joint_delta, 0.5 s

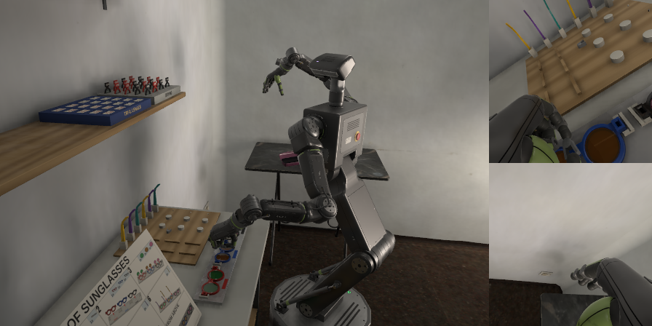R joints 118 43 -78 100 -95 97 -124, 479 -178 453, 0 0 -100, 100 0 0, 96, tips 15 -12 123, 21 106 124, 4 106 125, -13 107 122, -28 104 102. L joints -38 21 79 98 69 -76 -30, 97 632 33, 8 -11 -99, -87 -50 -1, 9, tips 18 -29 106, 18 -62 108, 7 -44 69, -10 -41 62, -22 -40 56. Torso joints 453. Base. Camera -700 1477 782, 60 -72 -34, -77 -64 1

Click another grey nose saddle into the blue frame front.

L499499500499500500498498t499500500i501503499m500500500r500500500l500500500 B500500500
